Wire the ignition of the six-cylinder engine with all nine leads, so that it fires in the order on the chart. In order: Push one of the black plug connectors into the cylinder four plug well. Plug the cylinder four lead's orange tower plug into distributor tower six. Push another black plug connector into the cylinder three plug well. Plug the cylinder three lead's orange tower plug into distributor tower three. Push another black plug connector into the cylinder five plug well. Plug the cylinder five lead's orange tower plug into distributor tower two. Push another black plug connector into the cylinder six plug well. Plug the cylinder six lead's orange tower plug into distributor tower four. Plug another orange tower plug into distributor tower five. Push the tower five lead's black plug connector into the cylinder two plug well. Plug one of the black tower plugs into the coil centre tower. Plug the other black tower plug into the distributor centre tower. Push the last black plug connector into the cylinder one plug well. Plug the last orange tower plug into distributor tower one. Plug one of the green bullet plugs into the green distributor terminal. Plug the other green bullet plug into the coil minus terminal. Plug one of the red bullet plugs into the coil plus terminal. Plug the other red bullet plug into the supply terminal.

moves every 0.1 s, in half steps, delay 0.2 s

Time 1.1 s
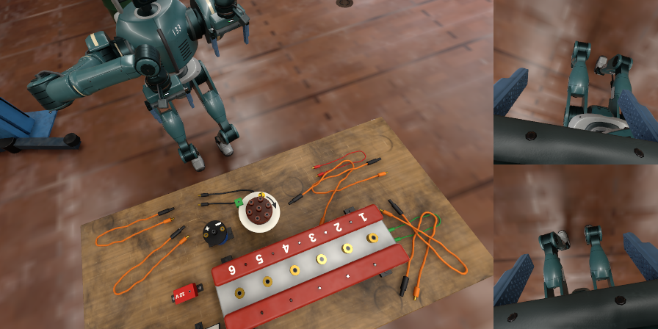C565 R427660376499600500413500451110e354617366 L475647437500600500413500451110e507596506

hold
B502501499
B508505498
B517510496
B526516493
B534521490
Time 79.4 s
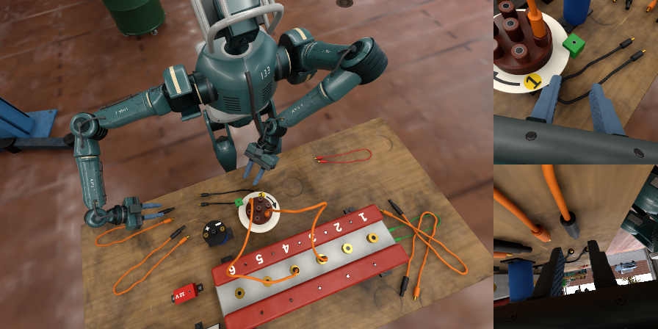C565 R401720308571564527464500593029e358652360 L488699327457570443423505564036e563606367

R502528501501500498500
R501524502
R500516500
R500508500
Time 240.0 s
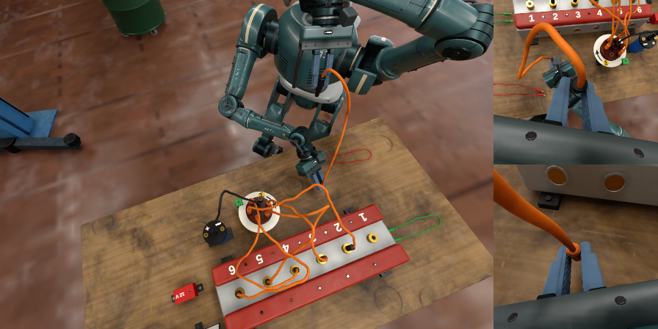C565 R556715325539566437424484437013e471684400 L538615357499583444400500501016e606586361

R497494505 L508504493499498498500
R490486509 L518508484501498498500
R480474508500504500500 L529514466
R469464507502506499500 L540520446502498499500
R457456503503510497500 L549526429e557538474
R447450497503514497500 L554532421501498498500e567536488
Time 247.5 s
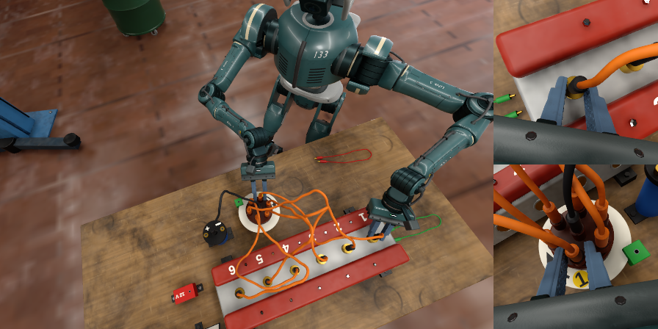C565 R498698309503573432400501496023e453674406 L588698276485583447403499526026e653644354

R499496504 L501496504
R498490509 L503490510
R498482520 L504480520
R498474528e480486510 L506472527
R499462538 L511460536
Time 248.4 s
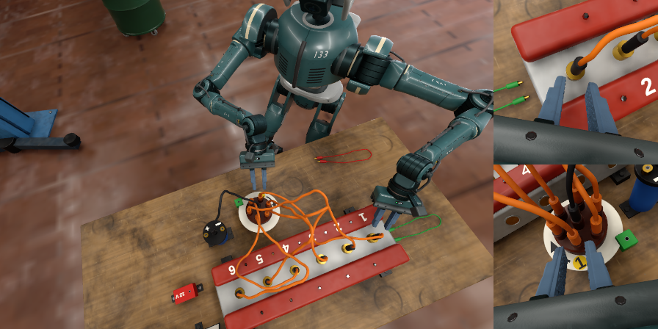C565 R497689318503573432400501496023e448671409 L591689284485583447403499526026e658646359

R446472569506508498500 L515432550
R433478570508510498500 L516444539503496503500
R428482572510512497500e451484561 L518458526506490505500
R426484573510514497500 L522478510509484510500
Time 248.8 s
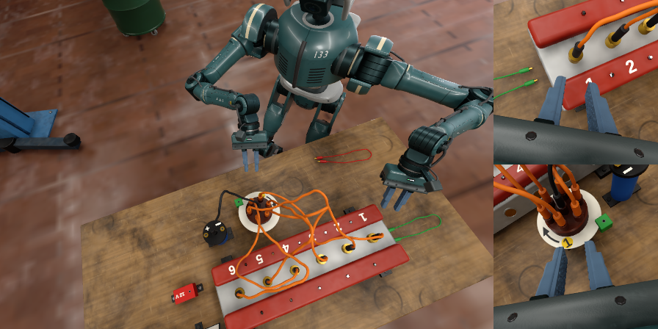C565 R489681332501575434400502501023e439669417 L594674295485583446403499526026e662649365

R424482575510514499500 L525492494512478513500
R426484574510512499500 L529498485515472514500
R426484574510512497500 L528498483515470516500
R424484575510512497500 L528498481515470516500
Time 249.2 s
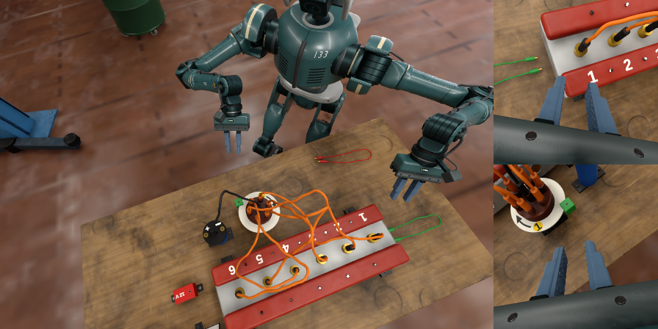C565 R474677348496579438401503510023e430666431 L598668298485585450401491515026e663650366

R424482575508512500500 L528498483515472516500
R426480573508512500500 L530500481515470516500
R426480574510514499500 L530502481515470516500
R426482574510512499500 L528502481515470514500
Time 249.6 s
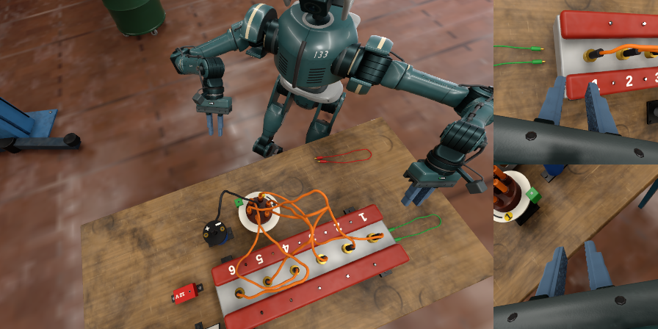C565 R458673364492582444402503519023e423663448 L605668295485589457403479491026e662649366

R426482574508512498500 L526504484515470514500
R426482574508512498500e500468590 L525510486515470516500
R426482574510512499500 L523516487515470516500
R426480574510512499500 L517524488515470516500
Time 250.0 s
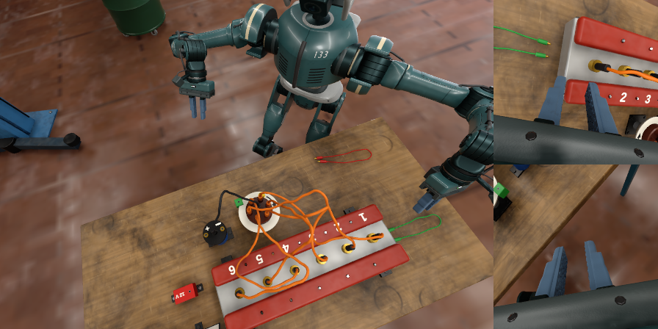C565 R442669380488586450404503528023e420658466 L611668291483592464410470467026e662649365

R426482574508514498500 L510530493515472516500
R426482574508514500500 L507534496513472517500
R426480574508512500500 L508534498513470517500
R426480574510512499500 L506536498515470516500
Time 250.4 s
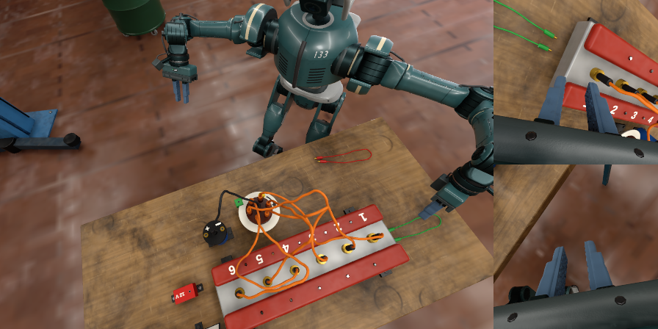C565 R427665396485589457407503537023e422652484 L614673288479593471424465445026e662649365

R428482574510512499500 L503534497515470516500
R435484568508512498500 L501536498515470516500
R445486559506510498500 L502536499515470516500
R460490541504508501500 L504536499515470516500
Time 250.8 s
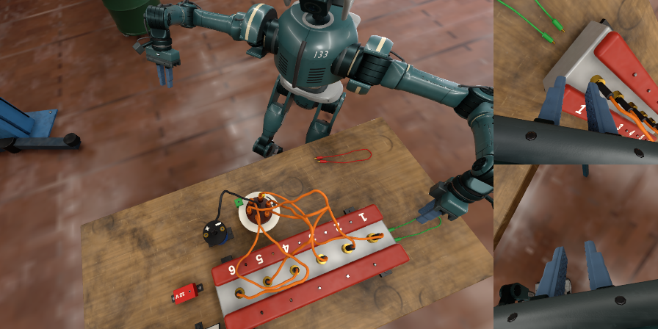C565 R411661412483592464411501546023e427647497 L615681288473593476443464426026e662650366

R476494524 L503534497515472516500
R488496510502502499500 L503534497515472516500
R497498503 L502534499515470516500
L502534499515470516500
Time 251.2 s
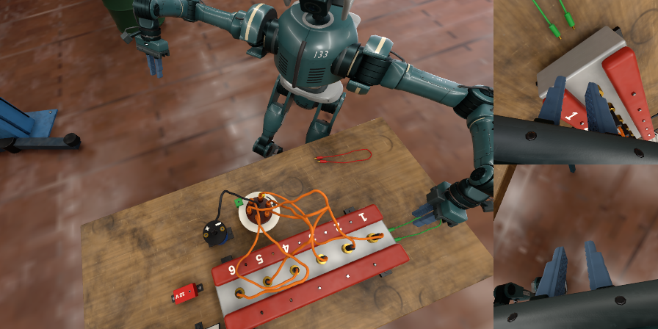C565 R402658421481593468414500551023e429645502 L616688288467592480465468412026e663650366

L501534498515470516500e499510504
L501534498515470516500
L501534498513470517500
L502534499513472517500
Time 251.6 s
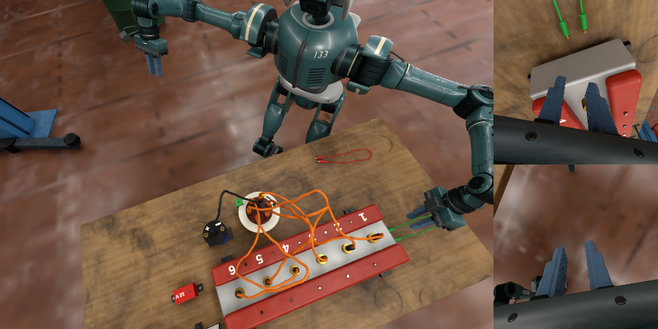C565 R402658422482593468414501551023e429646501 L616696287460590482489476403026e663652367

L502534499515472516500
L501534498515470516500
L499534498515472514500
L501538498512476513500
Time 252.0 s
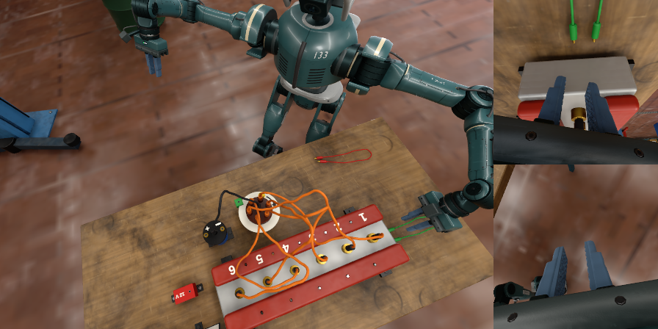C565 R402658422482593468414500551023e429646501 L617703287453587483513487402026e664653368

L501542498509482510500
L500548500506488507500
L500548500
L500538500
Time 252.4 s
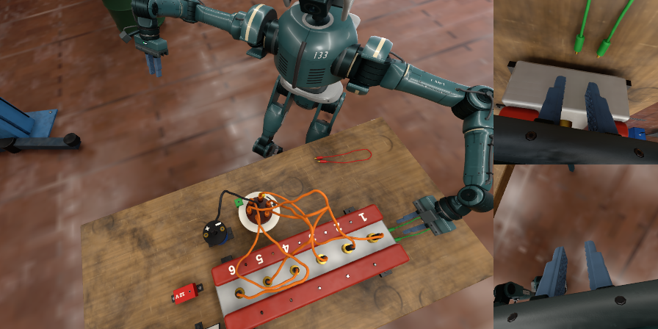C565 R402658422482593468414500551023e429646501 L617711286448583482531499405026e664653368

L500524500
L500512500
hold
hold
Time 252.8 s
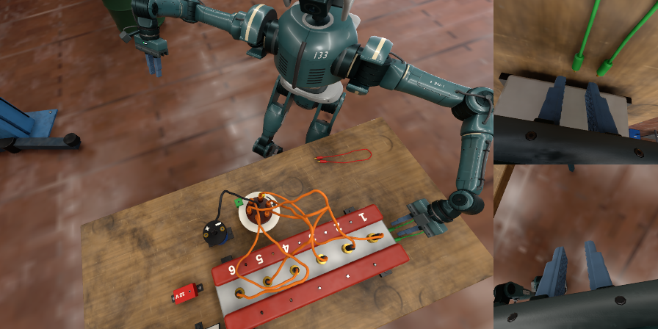C565 R402658422482593469414500551023e429646501 L617719286447583481533500406026e663652366

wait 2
L499504502
L499512502501500498500
L499522504
L499526502501500496500
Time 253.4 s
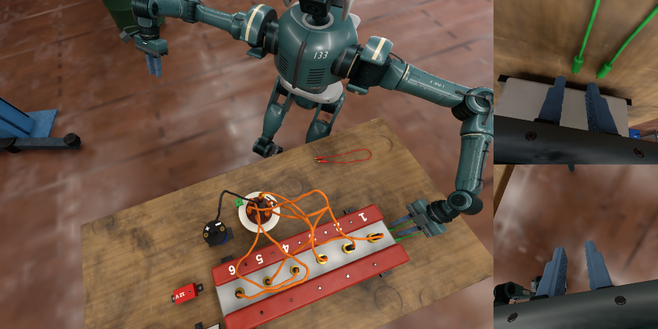C565 R402658422482593468414500551023e429646501 L617720286447583481533500406026e663652366

L501524502
L501520502
L500516500
L500512500
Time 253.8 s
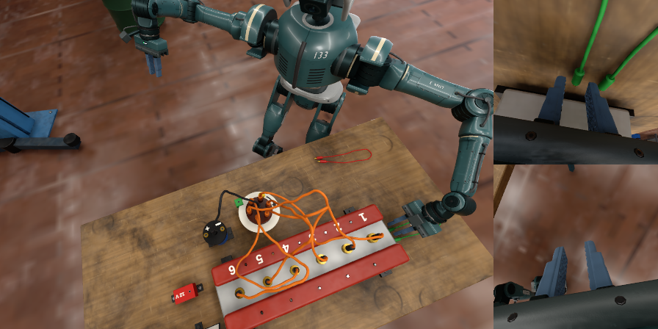C565 R402658422482593468414500551023e429646501 L616725287449584482533500406026e662652365

hold
L500502500
hold
L500500500500500500475
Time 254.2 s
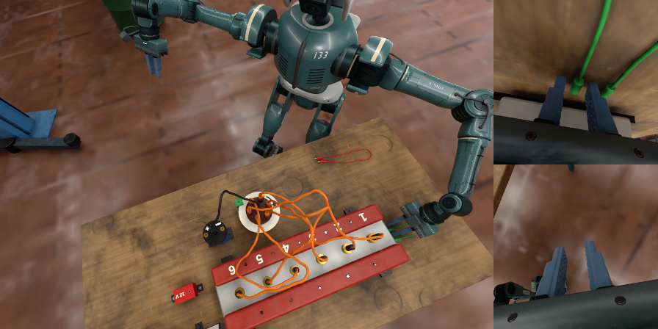C565 R402658422482593468414500551023e429646501 L616727287449584482533500406026e661652364

hold
hold
hold
hold
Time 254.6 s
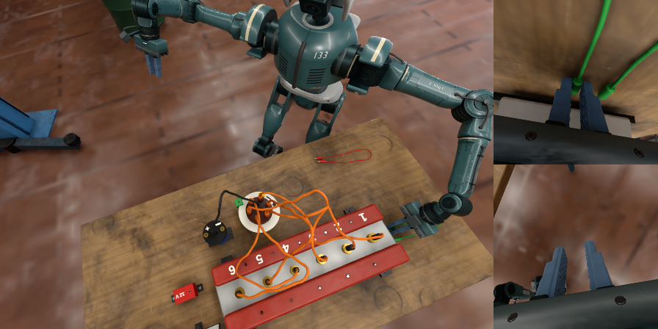C565 R402658422482593468414500551023e429646501 L616727287449584482533500406011e661651364

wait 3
L500490500
L500478500
L500460500
L499444502500502500500
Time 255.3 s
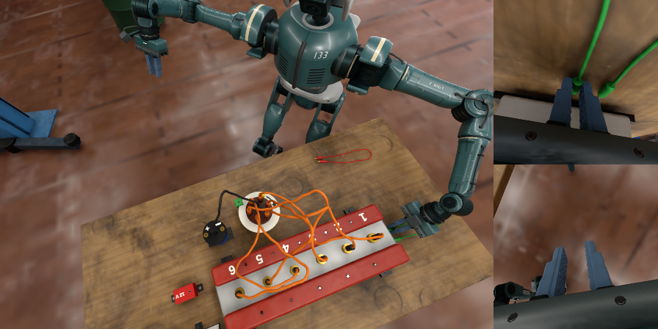C565 R402658422482593469414500551023e429646501 L616726287450584482533500406011e661652364

L501426510495508497500
L503416518489514493500e521500535
L504410528486518488500e520500540
L507408536483522486500e519506542
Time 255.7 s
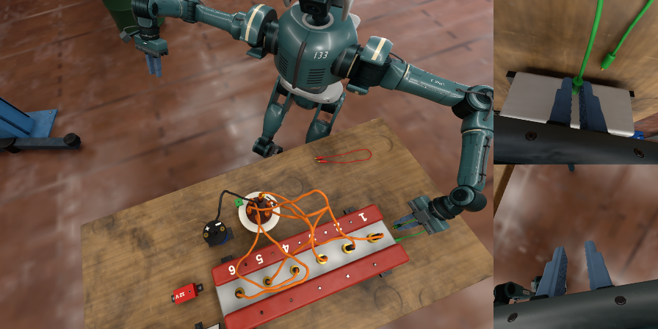C565 R402658422482593469414500551023e429646501 L617713288450585481530496405011e664652368

L507404538481526485500e515512537
L507402538481526485500e511512528
L505400538480528483500e506512519
L506400540480528483500
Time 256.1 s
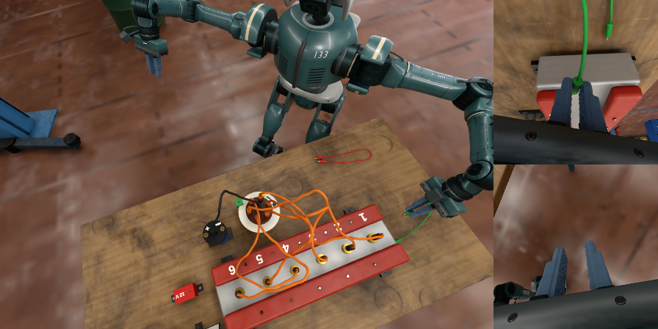C565 R402658422482593469414500551023e429645501 L618692296456587477512481403011e668654377

L505400538480528483500
L507402538480526483500
L505402536481526485500
L503404537481526485500
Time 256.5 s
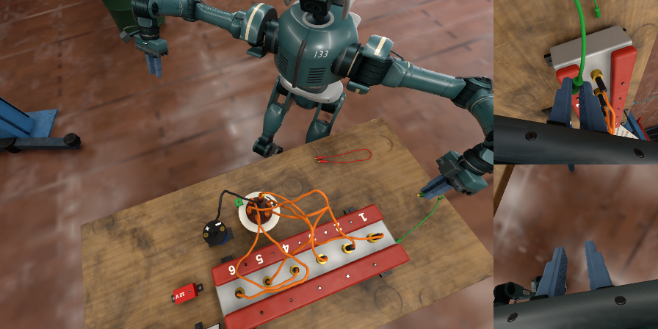C565 R402658422482593469414500551023e429645502 L620671304463588472490466406011e669655381

L495410537480528483500
L482418539480526483500
L460436539481526485500
L437450540481526485500
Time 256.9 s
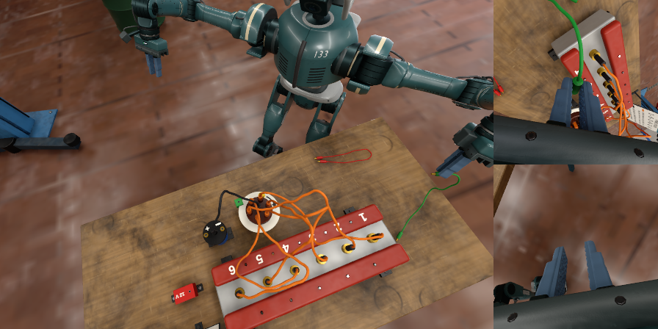C565 R402658422482593469414500551023e429645502 L620651312467588465468455417011e668654378

L420462541480526483500
L411468544478526484500
L407470545481526485500
L408470542481526485500
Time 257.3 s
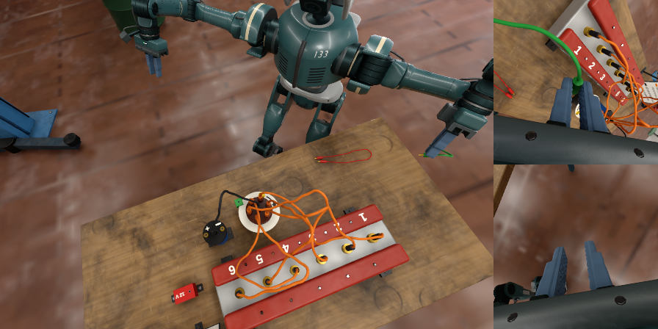C565 R402658422482593469414500551023e429645501 L606641321471586458448449432011e666650371

L410470540481526485500
L408470542481526485500
L407470545480526483500e443438444
L406470543478526484500
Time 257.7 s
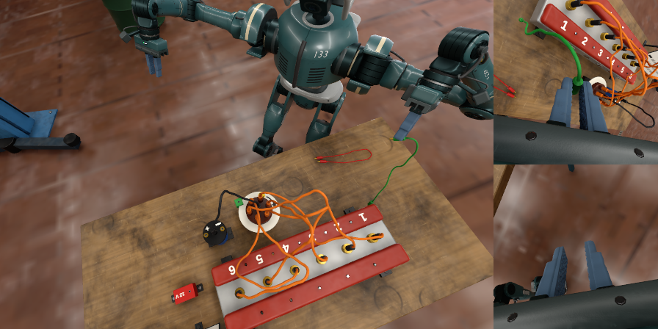C565 R402658422482593469414500551023e429645501 L587634330472582451430447451011e658641360

L406468543478526484500
L408470542481526485500e423424467
L410472540481526485500e432416489
L408474534481526485500e432418497
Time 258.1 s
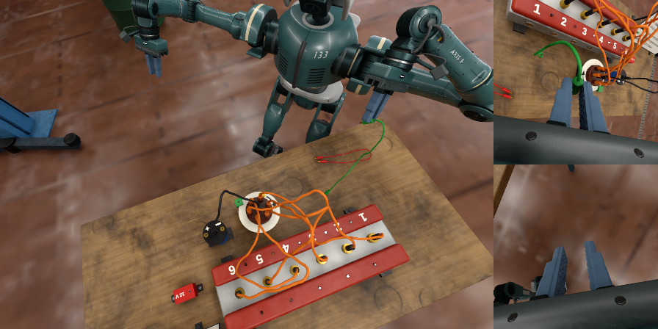C565 R402658422482593468414500551023e429646501 L566628339472578443416451474011e643626348

L406480522481526485500e425434495
L406488506481524485500e419452489
L404494493481524485500e419464489
L402496486479524487500
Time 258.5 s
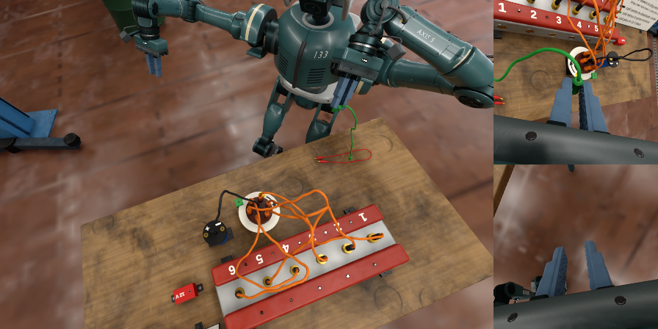C565 R402658422482593469414500551023e429646501 L547623345470573438408460497011e627610347

L401498482479526485500
L396498481479526485500
L399498483479524485500
L401498482481524485500
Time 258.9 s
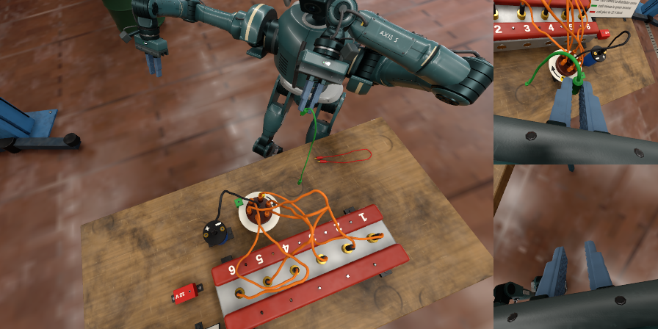C565 R402658422482593469414500551023e429646501 L525622343466567434406472519011e610603344

L401496482481524487500e431492506
L401498482481524487500e432492510
L401496482479524487500e430500509
L401496482481522487500e424512504
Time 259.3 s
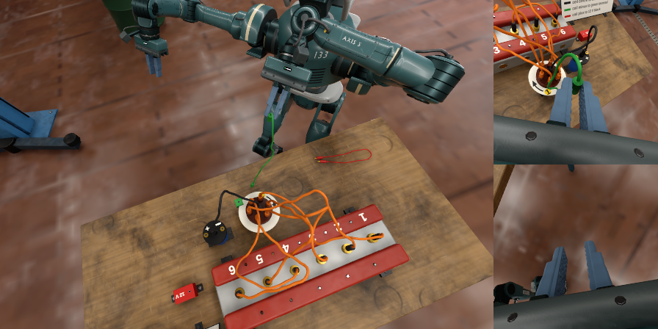C565 R402658422482593469414500551023e429646501 L504622339462561431409486538011e593601345

L409498483487516491500e431512506
L423498488491512497500
L449498490
L472500492498502501500
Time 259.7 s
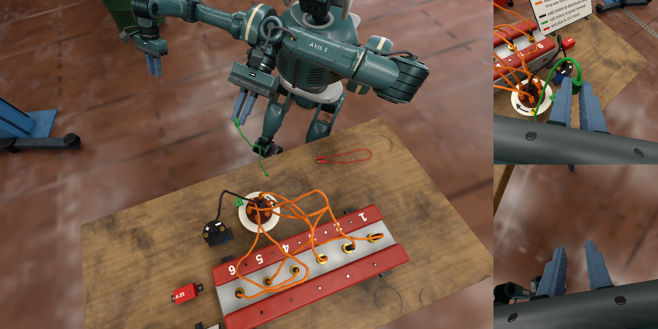C565 R402658422482593469414500551023e429645501 L483621336457557430414499551011e577602347

L488500495
hold
R500500500
hold
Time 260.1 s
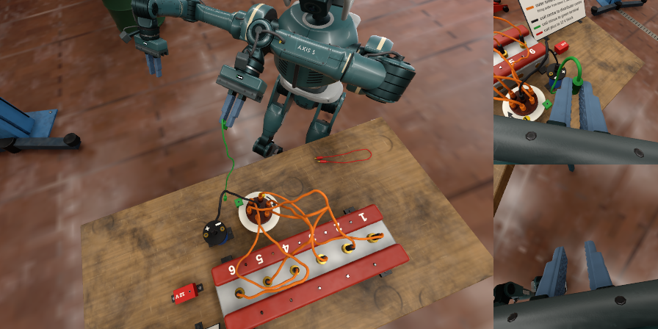C565 R402658422482593469414500551023e429645501 L477621335456556430415500553011e571603348

hold
hold
hold
B501499500
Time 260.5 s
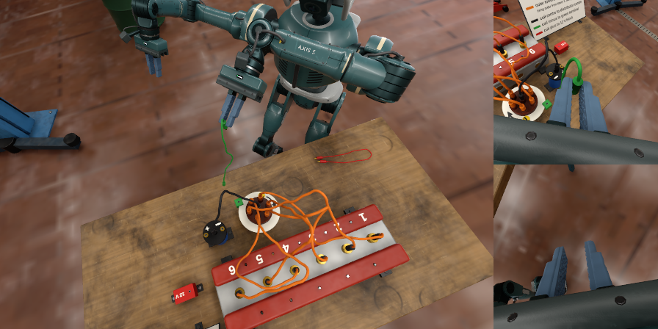C565 R402658422482593468414500551023e429645501 L478621335456556430415500553011e571603348

B504495502
B511487504
B519479506
B524474507
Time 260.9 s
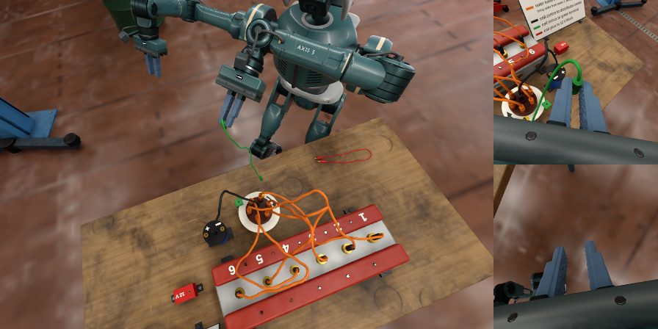C565 R401658421482593468414500551023e428645501 L477621334456556430415500553011e570603348

B525472507
B524473507
B519478506
B512487504
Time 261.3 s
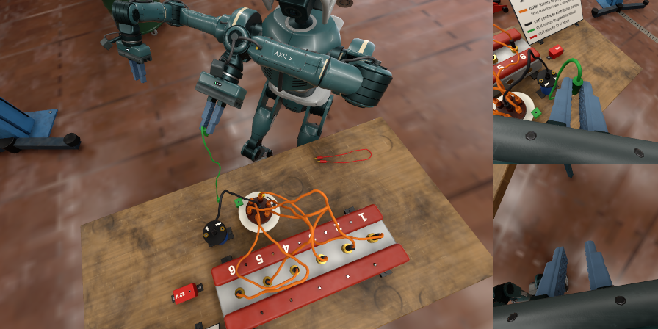C565 R386658415483593468413500549023e414645496 L464621330458556429414500551011e559603345

L504498501
hold
hold
hold
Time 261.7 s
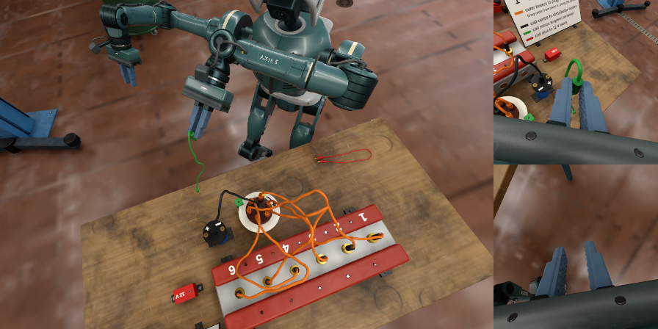C565 R380658412483593468412501548023e405645492 L459621327458556428413500550011e551603344

hold
hold
hold
hold
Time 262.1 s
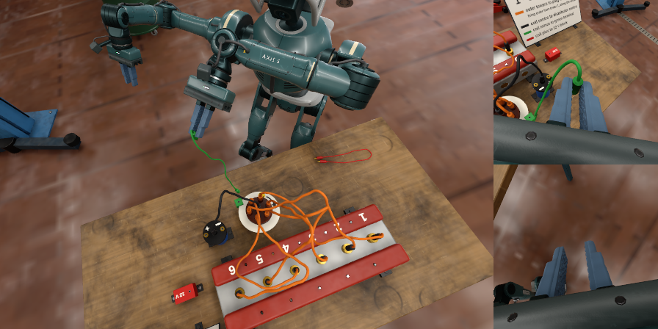C565 R380658412483593468412500548023e405645492 L459621328458556428413500550011e552603344

hold
hold
hold
hold
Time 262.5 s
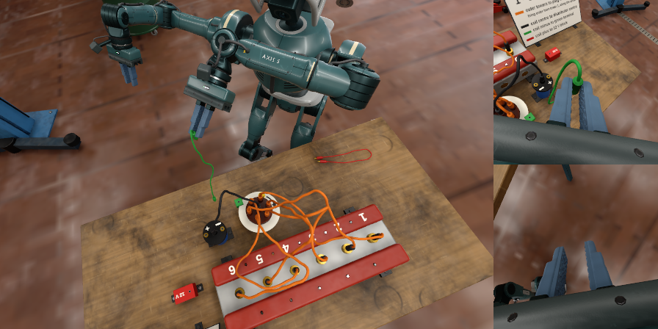C565 R380658412483593468412500548023e405645492 L459621328458556428413500550011e552603344

hold
hold
hold
hold
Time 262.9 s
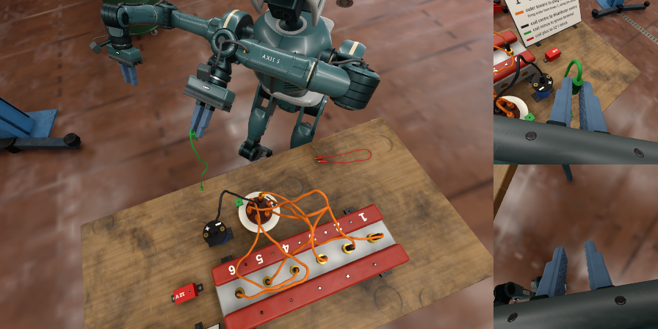C565 R380658412483593468412500548023e405645492 L459621328458556428413500550011e552603344

hold
hold
hold
hold
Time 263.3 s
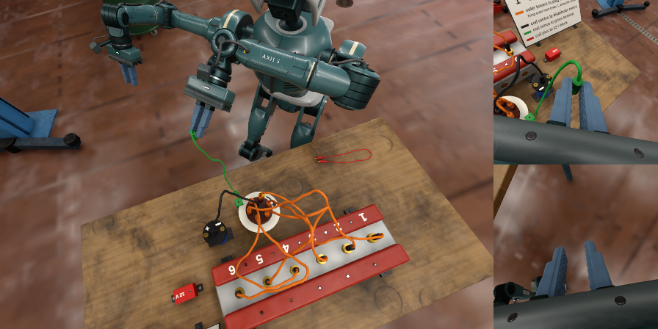C565 R380658412483593468412500548023e405645492 L459621328458556428413500550011e552603344

hold
hold
hold
hold
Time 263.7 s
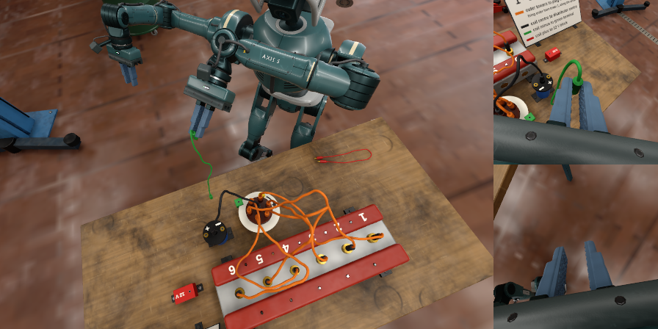C565 R380658412483593468412500548023e405645492 L459621328458556428413500550011e552603344

hold
hold
hold
hold
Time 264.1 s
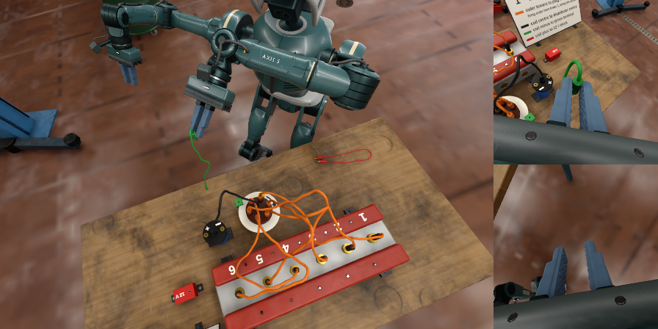C565 R380658412483593468412500548023e405645492 L459621328458556428413500550011e552603344

hold
hold
hold
hold
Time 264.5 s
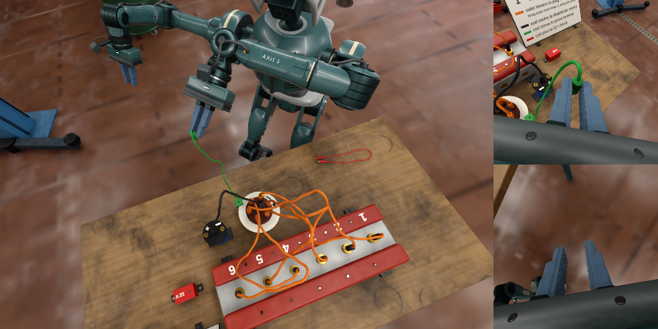C565 R380658412483593468412500548023e405645492 L459621328458556428413500550011e552603344

hold
hold
hold
hold
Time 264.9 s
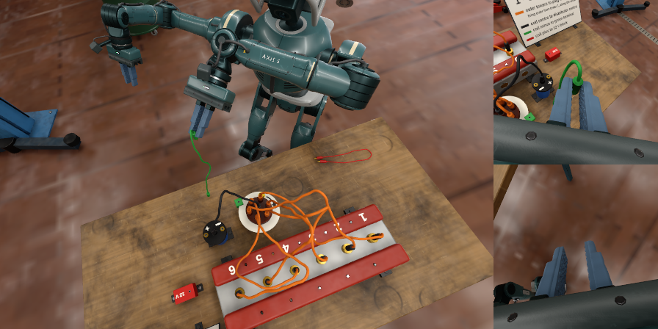C565 R380658412483593468412500548023e405645492 L459621328458556428413500550011e552603344

hold
hold
hold
hold
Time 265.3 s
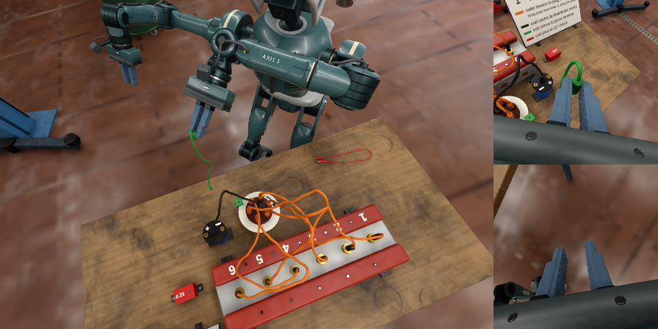C565 R380658412483593468412500548023e405645492 L459621328458556428413500550011e552603344

hold
hold
hold
hold
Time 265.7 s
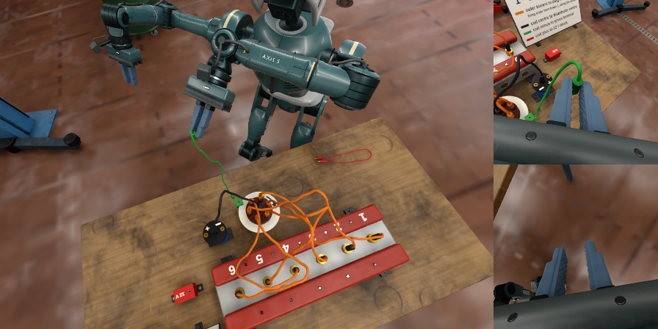C565 R380658412483593468412500548023e405645492 L459621328458556428413500550011e552603344

hold
hold
hold
hold
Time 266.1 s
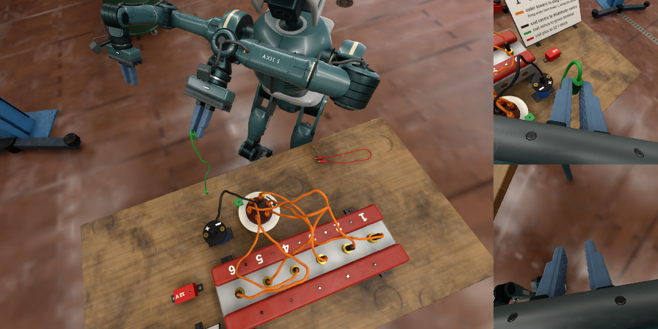C565 R380658412483593468412500548023e405645492 L459621328458556428413500550011e552603344

hold
hold
hold
hold
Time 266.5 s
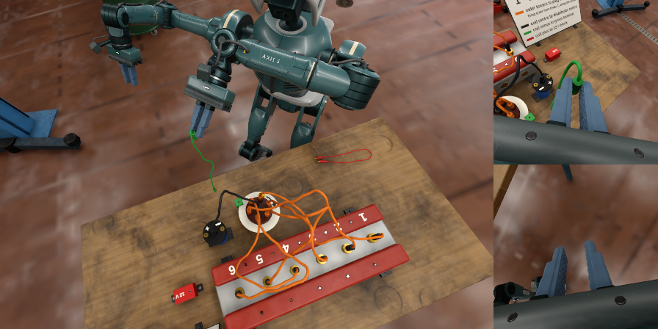C565 R380658412483593468412500548023e405645492 L459621328458556428413500550011e552603344

hold
hold
hold
hold
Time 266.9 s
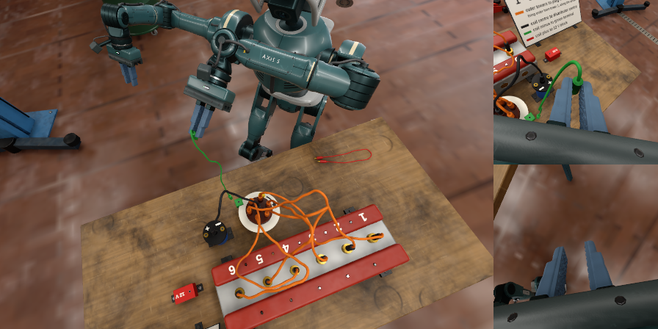C565 R380658412483593468412500548023e405645492 L459621328458556428413500550011e552603344

hold
hold
hold
hold
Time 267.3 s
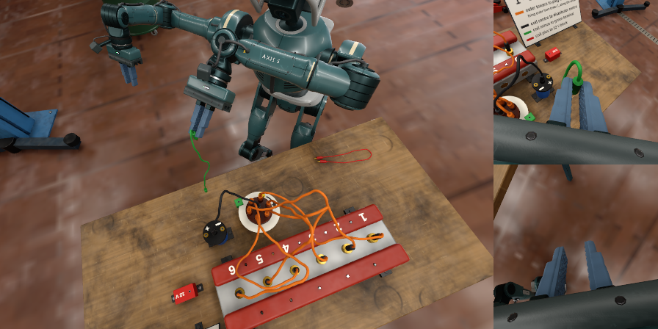C565 R380658412483593468412500548023e405645492 L459621328458556428413500550011e552603344

hold
hold
hold
hold
